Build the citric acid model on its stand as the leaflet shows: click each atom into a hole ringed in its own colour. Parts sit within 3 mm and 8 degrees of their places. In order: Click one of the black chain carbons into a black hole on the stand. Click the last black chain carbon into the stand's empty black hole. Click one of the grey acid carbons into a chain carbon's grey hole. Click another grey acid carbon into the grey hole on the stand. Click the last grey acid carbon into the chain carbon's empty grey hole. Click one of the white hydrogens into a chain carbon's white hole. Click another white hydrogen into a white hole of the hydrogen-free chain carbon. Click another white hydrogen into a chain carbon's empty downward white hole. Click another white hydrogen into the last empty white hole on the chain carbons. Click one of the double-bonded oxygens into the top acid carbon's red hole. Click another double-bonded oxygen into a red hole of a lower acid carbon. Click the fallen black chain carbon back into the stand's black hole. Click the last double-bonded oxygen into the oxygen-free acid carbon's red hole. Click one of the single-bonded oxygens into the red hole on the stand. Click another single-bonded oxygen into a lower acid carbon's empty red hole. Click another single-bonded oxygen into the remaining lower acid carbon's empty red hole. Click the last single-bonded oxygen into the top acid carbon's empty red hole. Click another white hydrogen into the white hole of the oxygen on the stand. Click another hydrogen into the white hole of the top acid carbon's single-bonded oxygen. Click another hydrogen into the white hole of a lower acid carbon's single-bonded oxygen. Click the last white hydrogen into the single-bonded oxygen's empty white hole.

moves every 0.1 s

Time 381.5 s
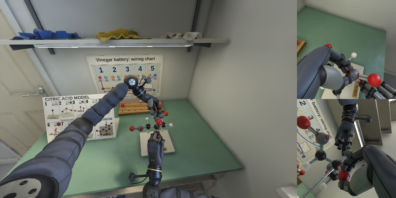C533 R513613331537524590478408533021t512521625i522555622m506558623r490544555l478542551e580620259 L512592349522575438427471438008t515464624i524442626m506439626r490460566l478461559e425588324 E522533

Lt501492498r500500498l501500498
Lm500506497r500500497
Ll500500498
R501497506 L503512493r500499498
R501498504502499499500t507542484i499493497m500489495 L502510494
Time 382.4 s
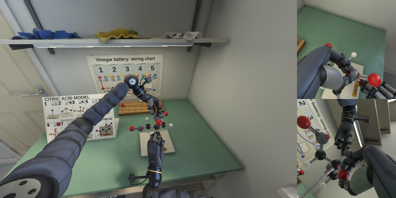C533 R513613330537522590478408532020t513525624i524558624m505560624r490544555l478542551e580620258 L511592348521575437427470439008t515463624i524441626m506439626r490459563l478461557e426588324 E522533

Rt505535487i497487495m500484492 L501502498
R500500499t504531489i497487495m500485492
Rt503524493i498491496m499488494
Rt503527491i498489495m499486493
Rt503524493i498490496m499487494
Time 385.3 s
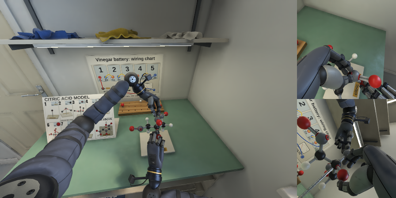C533 R513613328537522590477408532038t515520624i524573625m506573625r490540566l478539559e580621257 L511589350521576438427470439003t515463625i523444625m506444625r490460566l479461559e427586325 E522533

R495494482502499500500e499502498 L498496528509495502500
R501493483505499501500e504500498 L501506539514492504500t500504500i500496500m500496500
R513489484509499503500e515498496 L502515550518490505500t500512500i500487500m500487500
R524483484512498504500e524494494 L503521556520489506500t500518500i500482500m500482500
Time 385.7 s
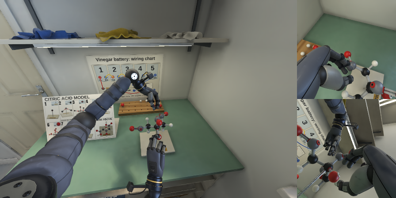C533 R513610322536517592478406527038t515520624i524573625m506573625r490540566l478539559e582621256 L511590364522585452434477429007t515465625i523442625m506442625r490460566l479461559e429582327 E522533

R532480486515499504500e528491493 L504525557520488506500
R533480488516501504500e526490494 L505527557521488506500
R528484491513502503500 L503528557521489507500
R521488494510502503500 L503528556521490507500
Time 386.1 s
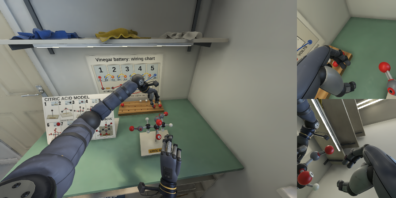C533 R525601316535500594483402506038t515520624i524573625m506573625r490540566l478539559e593617253 L512601390519597482448495415040t514481625i523426625m506426625r490460566l479461559e435583329 E522533

R514492496507502502500 L502527553520491506500
R509495497505502501500 L502527547519492505500
L501525538517493505500
L501522530514495504500
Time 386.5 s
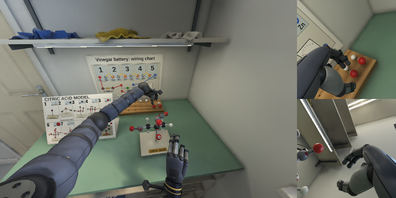C533 R531598314537492593486401497038t515520624i524573625m506573625r490540566l478539559e595616252 L512614415509599514460516410041t514481625i523425625m506425625r490460566l479461559e443585329 E522533

L501518521511497503500
L501516513507498502500
L501509506504499501500
hold
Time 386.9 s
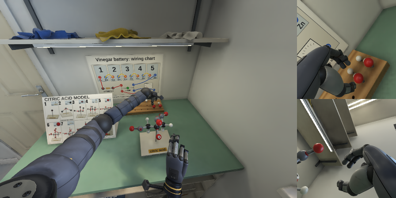C533 R531598314537492592486401497038t515520624i524573625m506573625r490540566l478539559e595617252 L513620422505597525462525411041t514481625i523425625m506425625r490460566l479461559e447587329 E522533

L500500500
hold
L500502500
L501509501499499500500
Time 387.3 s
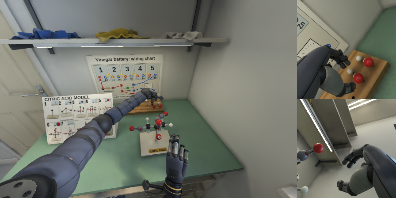C533 R531598314537492592486401497038t515520624i524573625m506573625r490540566l478539559e595617252 L513621422505597525462525411041t514481625i523425625m506425625r490460566l479461559e447587329 E522533

L501517503498499499500
L501519503498500499500
L500518503
L500516502
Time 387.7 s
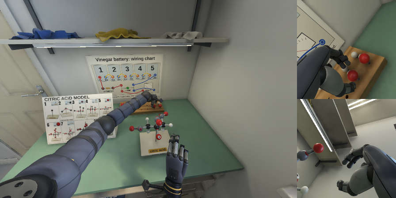C533 R531598314537492592486401497038t515520624i524573625m506573625r490540566l478539559e595617252 L513629423506597523463524410041t514481625i523425625m506425625r490460566l479461559e450589328 E522533

L500514501e503501500
L500508501
hold
hold
Lt501494500i500503500m500504500
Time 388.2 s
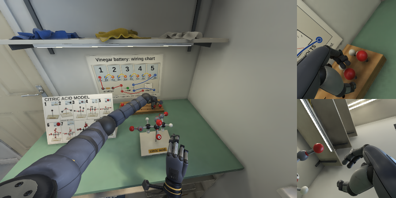C533 R531598314537492592486401497038t515520624i524573625m506573625r490540566l478539559e595617252 L513632424506597523463524410041t514481625i523425625m506425625r490460566l479461559e451590328 E522533

Lt501493500i500504500m500505500
Li500504500m500505500
Lt500495500i500504500m500505500
Lt500495500i500504500m500505500
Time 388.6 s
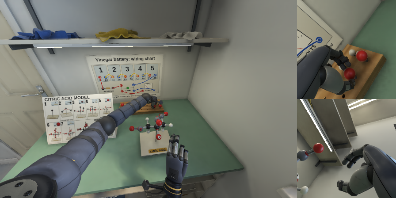C533 R531598314537492592486401497038t515520624i524573625m506573625r490540566l478539559e595617252 L513632424506597523463524410028t515474625i523430625m506431625r490460566l479461559e451590328 E522533

Lt500495500i500504500m500505500
Lt500500499i500504500m501500500
Lt500498499i500499500m500501499
Lt500493499i500501500m500503499r500500499
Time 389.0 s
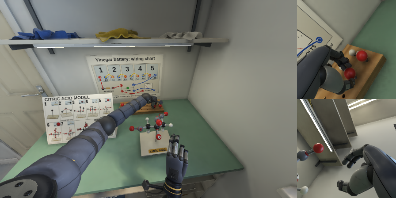C533 R531598314537492592486401497038t515520624i524573625m506573625r490540566l478539559e595617252 L513632424506597523463524410025t515473624i523433625m507433625r490460566l479461559e451590328 E522533

Lt501489497i500503499m499505498r500500497l500500497
Lt500490498l501500497
Li500504499r500500497
Lt500492498m500505499r500500497l501499498
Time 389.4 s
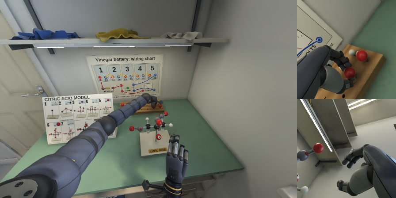C533 R531598314537492592486401497038t515520624i524573625m506573625r490540566l478539559e595617252 L513632424506597523463524410023t515471624i524433625m506433625r490460563l479461557e451590328 E522533

Li499504499r500500497l501500498
Lr500500497l500500498
L501498500r500500497l500500498
L501492500
